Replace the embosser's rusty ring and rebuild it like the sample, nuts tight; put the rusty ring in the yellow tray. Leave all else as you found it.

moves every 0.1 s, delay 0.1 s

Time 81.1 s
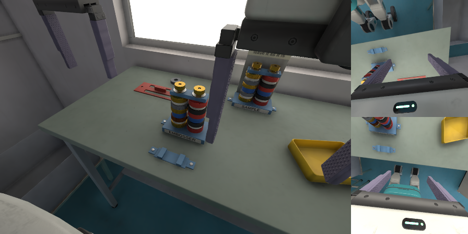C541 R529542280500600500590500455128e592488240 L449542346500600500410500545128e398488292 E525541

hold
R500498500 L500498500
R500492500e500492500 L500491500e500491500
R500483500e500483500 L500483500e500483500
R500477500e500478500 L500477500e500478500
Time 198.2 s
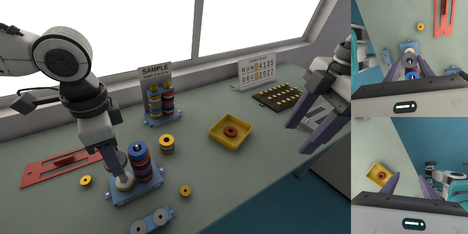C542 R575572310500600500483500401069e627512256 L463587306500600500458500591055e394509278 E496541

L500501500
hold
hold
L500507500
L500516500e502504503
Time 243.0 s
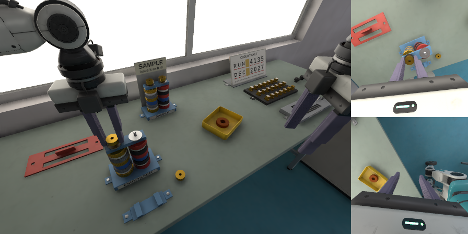C542 R575572310500600500483500401069e627512256 L460579317500600500599500513031e394516282 E496541

L500500500500555500500
L500500500500556500500e500506502
L500500500500552500510
L500500500500533500508
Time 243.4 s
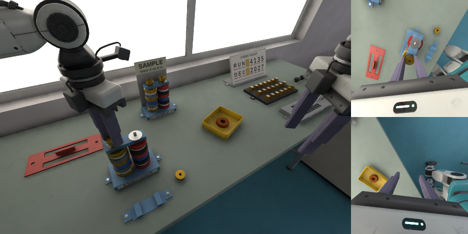C542 R575572310500600500483500401069e627512256 L460579317500600500576500435031e394518282 E496541

hold
hold
L500500500500500500500
hold
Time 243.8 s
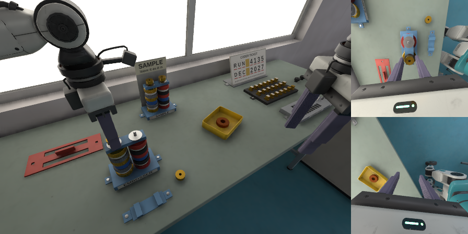C542 R575572310500600500483500401069e627512256 L460579317500600500554500416039e394520283 E496541

L500500500500496500500
L500500500500477500500
L500500500500456500500e501492498
L500500500500446500500
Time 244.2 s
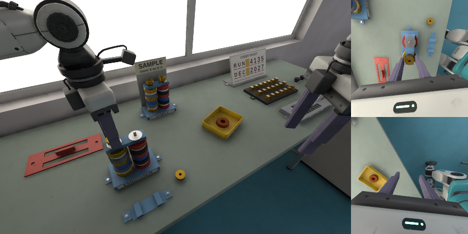C542 R575572310500600500483500401069e627512256 L460579317500600500565500424039e394519283 E496541

L500500500500444500500
L500500500500444500500e501492498
L500500500500444500500
L500499500500444500500e502491498
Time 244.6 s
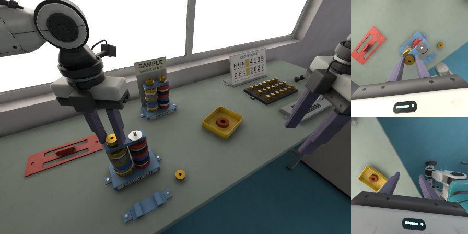C542 R575572310500600500483500401069e627512256 L460579317500600500600500507039e394515281 E496541

L500500500500445500500
L500500500500445500500e502491498
L501500500500444500500
L500500500500444500500e503490497
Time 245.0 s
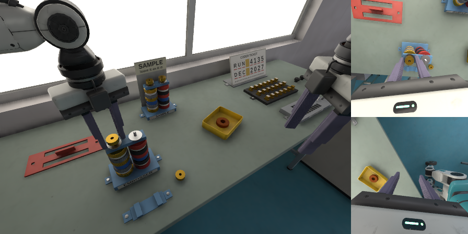C542 R575572310500600500483500401069e627512256 L460579317500600500570500572039e395513281 E496541

L500500500500444500500
L500499500500444500500
L500500500500445500500e502490497
L500500500500445500500
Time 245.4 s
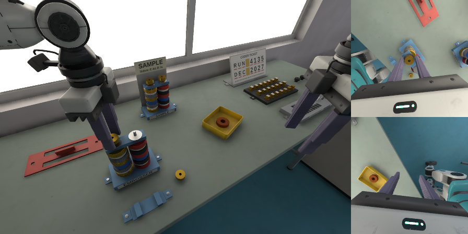C542 R575571310500600500483500401069e627512256 L460579317500600500493500600039e395509279 E496541

L500500500500444500500e503489496
L500500500500444500500
L500500500500444500500e504489496
L500500500500444499500
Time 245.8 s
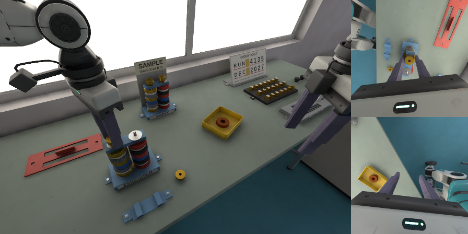C542 R575572310500600500483500401069e627512256 L460579317500600500415500553039e397503277 E496541

L500500500500445499500e504488495
L500500500500445500500
L500500500500444500500e507487496
L500500500500444500500
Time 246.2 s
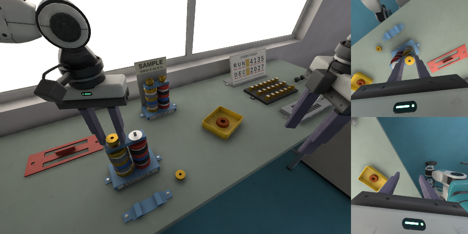C542 R575571310500600500483500401069e627512256 L460579317500600500401500483039e399499276 E496541

L500499500500444500500e507487495
L500500500500445500500
L500500500500445500500e509485494
L500500500500444499500
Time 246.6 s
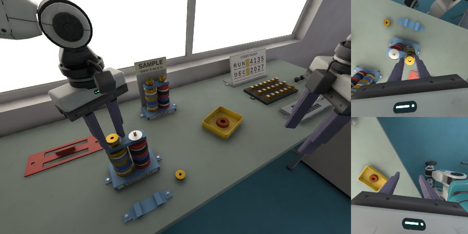C542 R575572310500600500483500401069e627512256 L460579318500600500447500415039e402494274 E496541

L500499500500444500500e510485493
L500500499500445500500
L500500500500448500481e515483492
L500500500500467500500
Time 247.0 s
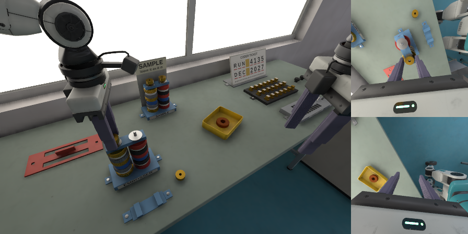C542 R575572310500600500483500401069e627512256 L460579317500600500528500404039e406487271 E496541

hold
hold
hold
hold
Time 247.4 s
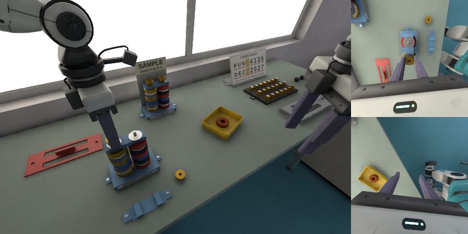C542 R575572310500600500483500401069e627512256 L460579317500600500554500416031e409484270 E496541

hold
hold
L500500500500523500500
L500500500500546500500e488512505
L500501500500555500500
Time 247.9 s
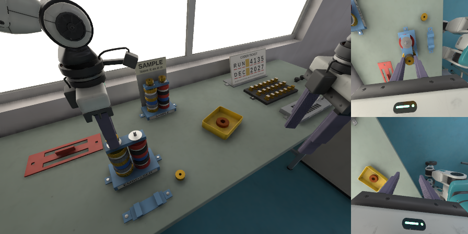C542 R575572310500600500483500401069e627512256 L460579317500600500533500406031e408485270 E496541

L500501500500556500500e481523510
L500500500500556500500
L500500501500556499500
L500500501500556499500e491515505
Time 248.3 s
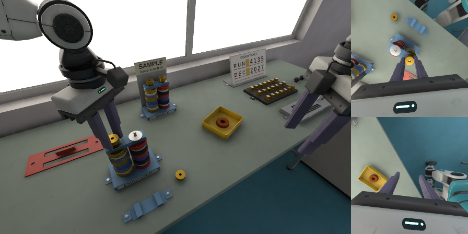C542 R575572310500600500483500401069e627512256 L461579317500600500452500412031e402494274 E496541

L500500501500555500500
L500500501500555500500
L500500501500556500500e495511504
L500500501500556500500
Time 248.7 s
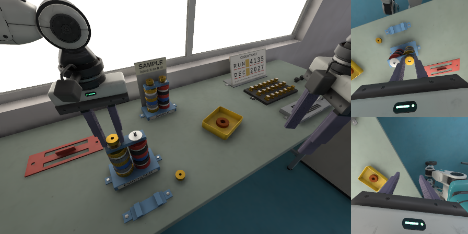C542 R575572310500600500483500401069e627512256 L460579317500600500401500487031e398502277 E496541

L500500501500555500500
L500500501500556500500e497510503
L501500501500556500500
L501500501500556500500e498508503
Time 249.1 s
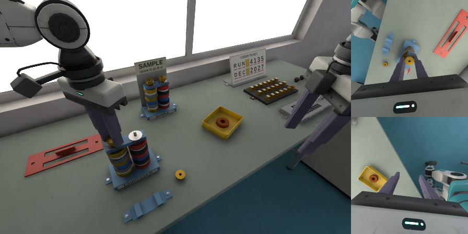C542 R575572310500600500483500401069e627512256 L460579317500600500418500557031e396505278 E496541

L501500501500556500500
L501500501500556500500
L501500501500555500500e498509503
L501500501500555500500
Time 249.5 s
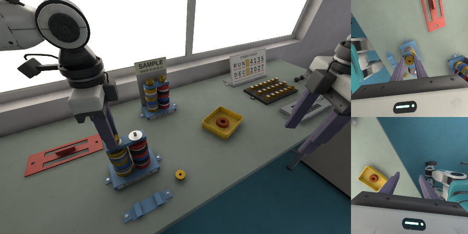C542 R575572310500600500483500401069e627512256 L460579317500600500487500599031e395510280 E496541

L501500500500556500500e499506502
L501500500500556500500
L501500500500556500500
L501500500500556500500e499509503
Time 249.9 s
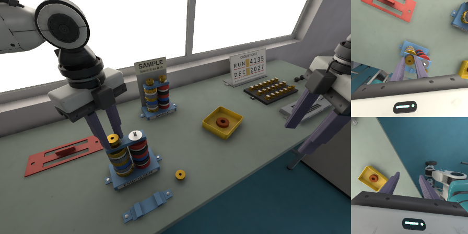C542 R575572310500600500483500401069e627512256 L460579317500600500565500576031e395513281 E496541

L501500500500556500500
L501500500500556500500e500506502
L501500500500556500500
L500500500500556500500e500506502
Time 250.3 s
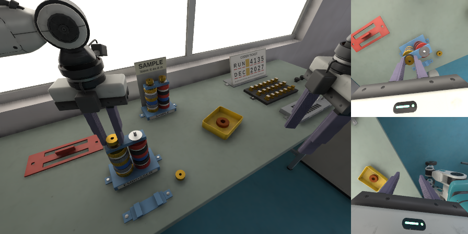C542 R575572310500600500483500401069e627512256 L460579318500600500600500502031e394517282 E496541

L500500500500556500500
L500500500500556500500e500506502
L500500500500552500510
L500500500500532500508
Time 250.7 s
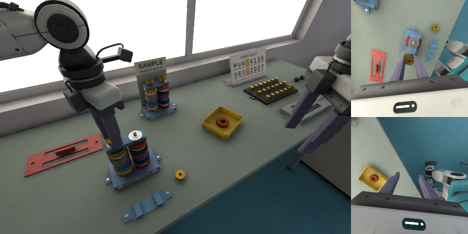C542 R575572310500600500483500401069e627512256 L460579317500600500569500428031e394520283 E496541

L500500500500511500500
hold
hold
hold
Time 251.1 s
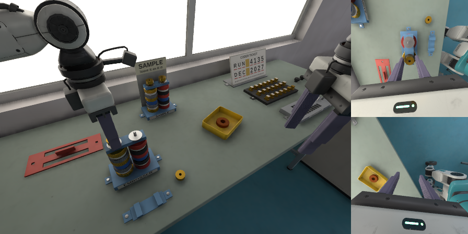C542 R575572310500600500483500401069e627512256 L460579317500600500554500416039e394521283 E496541

L500500500500496500500
L500500500500477500500e501495499
L500500500500456500500
L500500500500446500500
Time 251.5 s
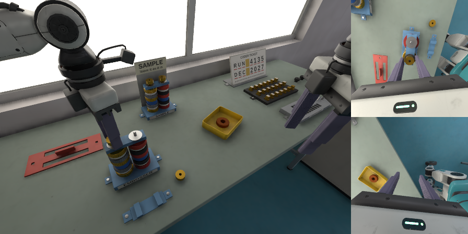C542 R575572310500600500483500401069e627512256 L460579317500600500572500431039e394520283 E496541

L500500500500445500500e501492498
L500500500500445500500
L500500500500444500500e501491498
L500501500500444500500
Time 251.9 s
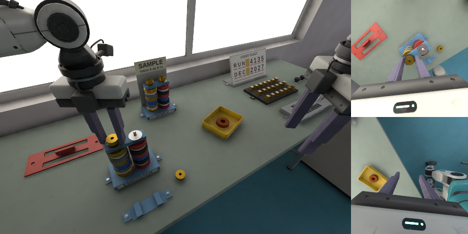C542 R575571310500600500483500401069e627512256 L460579317500600500600500507039e394517282 E496541

L500500500500444500500
L500500499500444500500e501492497
L500500500500444500500
L500500500500445500500e502490497
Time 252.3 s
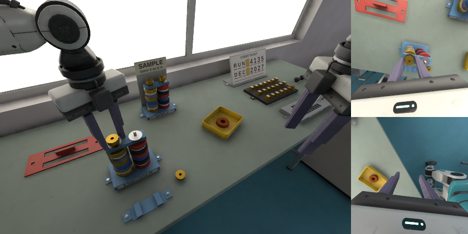C542 R575572310500600500483500401069e627512256 L460579317500600500561500579039e395514281 E496541

L500500500500445500500
L500499500500444500500
L500500500500444500500e502490497
L500500500500444500500
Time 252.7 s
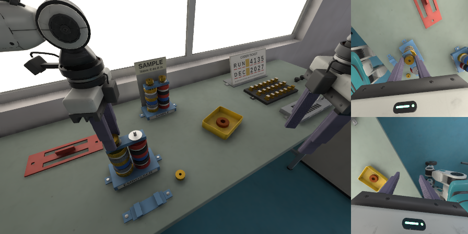C542 R575571310500600500483500401069e627512256 L460579317500600500482500598039e395511280 E496541

L500500500500444500500
L500500500500445500500e502490496
L500500500500445500500
L500500500500444499500e503488495
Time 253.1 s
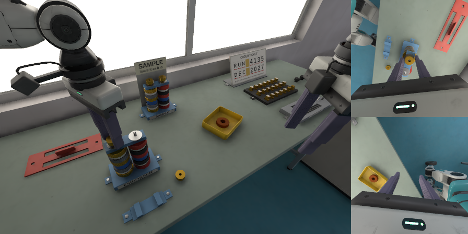C542 R575572310500600500483500401069e627512256 L460579317500600500415500553039e396506279 E496541

L500500500500444500500
L500499500500444500500
L500500500500444500500e504488495
L500500500500445500500
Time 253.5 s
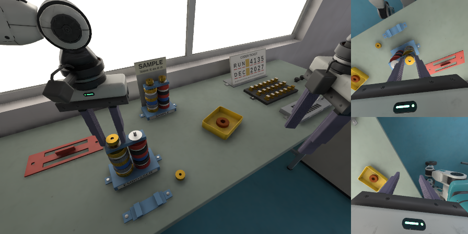C542 R575572310500600500483500401069e627512256 L460579317500600500404500472039e398502277 E496541

L500500500500445500500
L500500500500444500500e506487495
L500500500500444500500
L500500500500445500500e508485494
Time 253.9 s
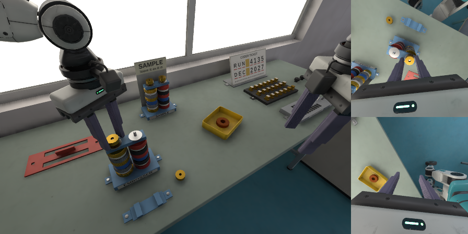C542 R575572310500600500483500401069e627512256 L460579317500600500456500410039e401496275 E496541

L500500500501446500500
L500499500501453500500
L500500500500462500500e507490495
L501500500500467500481e516482492
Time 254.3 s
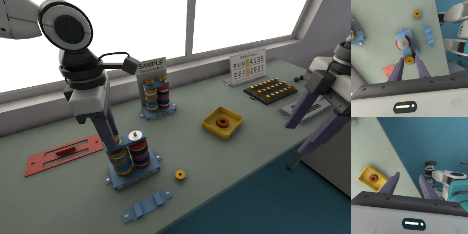C542 R575572310500600500483500401069e627512256 L460579317500600500529500404039e404491273 E496541

L500500500500477500500e519479490
L500499500500490500500
hold
hold
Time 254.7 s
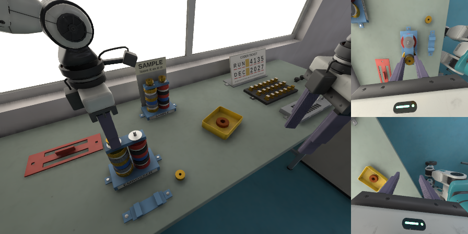C542 R575572310500600500483500401069e627512256 L460579318500600500554500416031e410484270 E496541

hold
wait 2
L500501500500523500500
L500501500500546500500e487513506
L500501500500555500500
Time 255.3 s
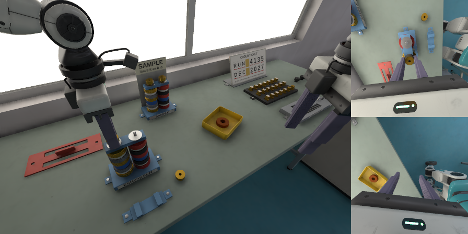C542 R575572310500600500483500401069e627512256 L460579317500600500533500406031e408485270 E496541

L500501500500557500500e481524510
L499501500500557500500
L499501501500556500500
L500501501500556500500e492514505
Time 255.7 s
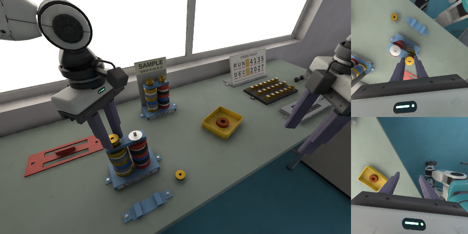C542 R575572310500600500483500401069e627512256 L460579317500600500452500412031e402494274 E496541

L500501501499556500500
L500501501499556500500
L500501501500556500500e495512505
L500501501500556500500
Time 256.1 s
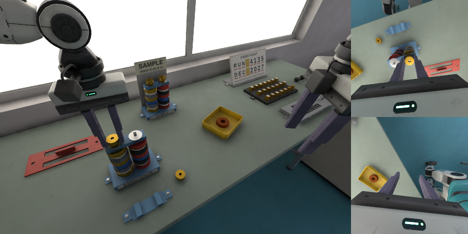C542 R575572310500600500483500401069e627512256 L460579317500600500403500477031e398500277 E496541

L500501501500556500500e496510504
L500501501500556500500
L501501501500556500500
L501501501500556500500e497510503
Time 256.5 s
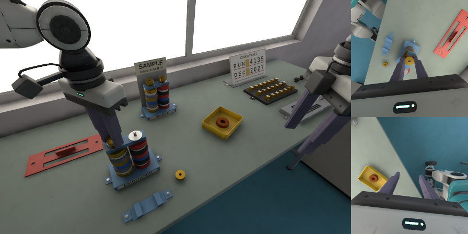C542 R575572310500600500483500401069e627512256 L460579317500600500418500557031e396505278 E496541

L501501501500556500500
L501501501500556500500e498509503
L501501501500556499500
L501501501500556499500e499508503
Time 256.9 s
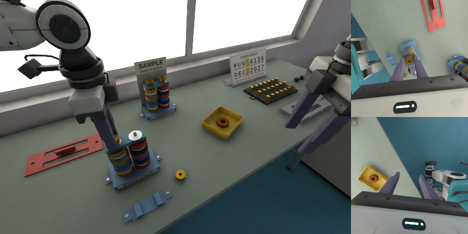C542 R575572310500600500483500401069e627512256 L460579317500600500487500599031e395509280 E496541

L501501500500556500500
L501501500500556500500
L501501500500556500500e499508503
L501501500500556500500
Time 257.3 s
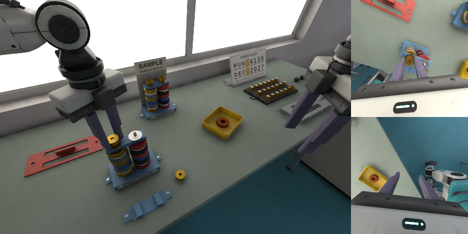C542 R575572310500600500483500401069e627512256 L460579317500600500565500576031e395513281 E496541

L501501500500556500500
L501501500500556500500e500507502
L501501500499556500500
L500501500499556500500e500506502
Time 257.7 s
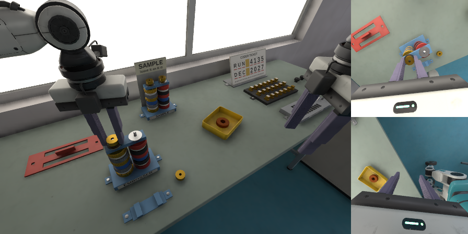C542 R575572310500600500483500401069e627512256 L460579318500600500600500503031e394517282 E496541

L500501500500556500500
L500501500500556500500
L500501500500553500510e499505501
L500501500500534500508
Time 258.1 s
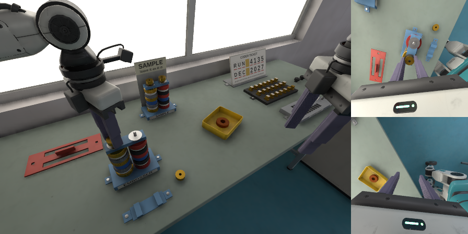C542 R575572310500600500483500401069e627512256 L460579317500600500570500428031e394520283 E496541

hold
hold
hold
hold
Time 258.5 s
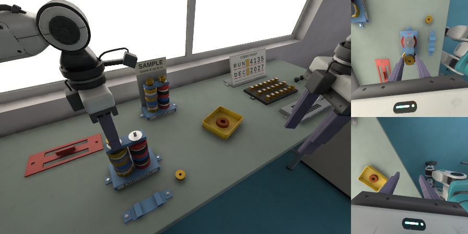C542 R575572310500600500483500401069e627512256 L460580317500600500554500416039e394520283 E496541

L500499500500497500500
L500499500500478500500
L500500500500459500500
L500500500500450500500e500493498
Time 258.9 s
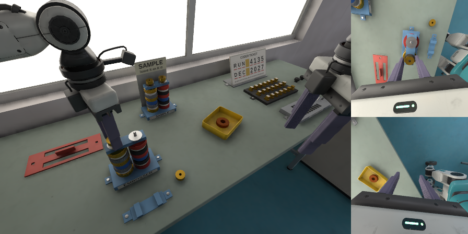C542 R575572310500600500483500401069e627512256 L460580317500600500571500430039e394520283 E496541

L500500500500448500500
L500500500500448500500
L500500500500448500500e501493498
L500500500500447500500
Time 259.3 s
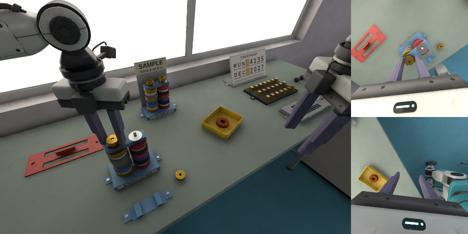C542 R575572310500600500483500401069e627512256 L460580317500600500600500500039e394518282 E496541

L500500500500447500500e501491497
L500500500500448500500
L500500500500448500500
L500500500500448500500e502492498
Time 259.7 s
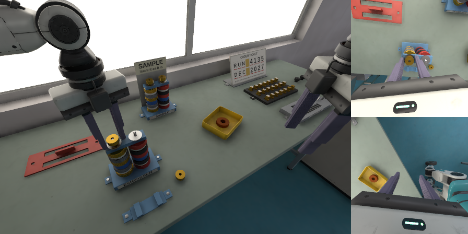C542 R575572310500600500483500401069e627512256 L460579317500600500570500571039e394514281 E496541

L500500500500448500500
L500500500500448500500
L500500499500448500500e502492498
L500500500500448500500
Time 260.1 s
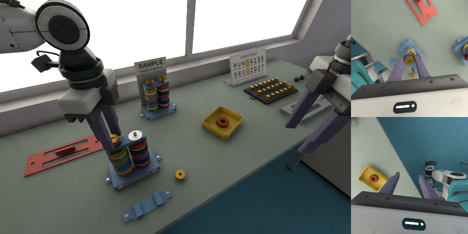C542 R575571310500600500483500401069e627512256 L460580317500600500500500600039e395511280 E496541

L500500500500451500481e503490497
L500500500500469500500
hold
L500500500
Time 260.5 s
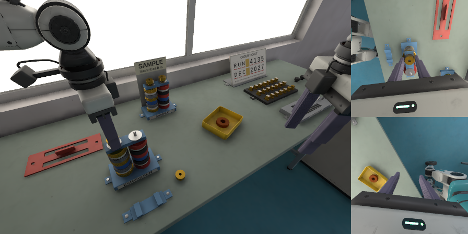C542 R575572310500600500483500401069e627512256 L460579317500600500446500584031e396508279 E496541

hold
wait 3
L500500500500521500500
L500500500500542500500e499507503
L500500500500550500500
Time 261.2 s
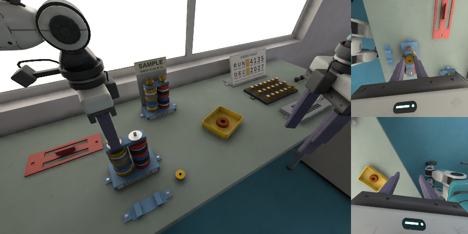C542 R575571310500600500483500401069e627512256 L460579317500600500456500590031e395508279 E496541

L500500500500551500500e499507503
L500500500500551500500
L500500500500548500500
L500500500500531500500
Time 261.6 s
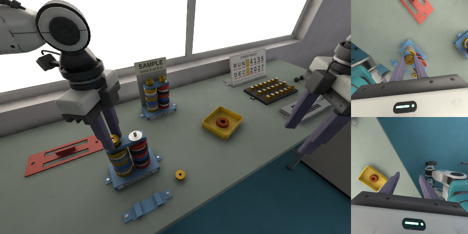C542 R575572310500600500483500401069e627512256 L460580317500600500529500596031e395512280 E496541

hold
hold
hold
L500500500500516500500e501499500
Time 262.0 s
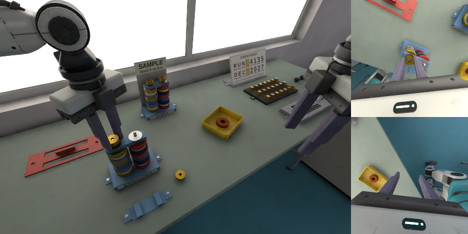C542 R575572310500600500483500401069e627512256 L460580317500600500554500584029e394514281 E496541

L500500500500533500500
L500500500500540500500
L500500500500538500500
L500500500500525500500
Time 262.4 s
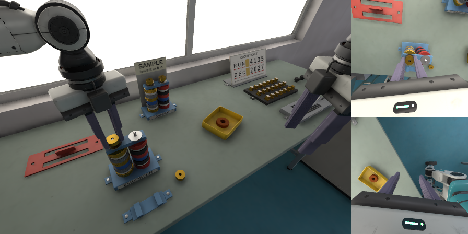C542 R575572310500600500483500401069e627512256 L460580317500600500581500559029e394515281 E496541

Le501498500
hold
hold
L500500500500502500512
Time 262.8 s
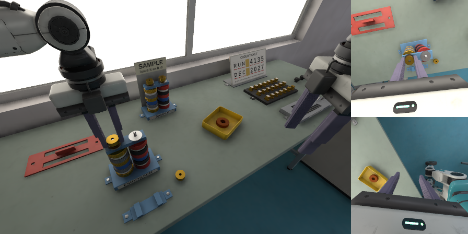C542 R575572310500600500483500401069e627512256 L460580317500600500591500541030e394515281 E496541

hold
hold
hold
L500499500
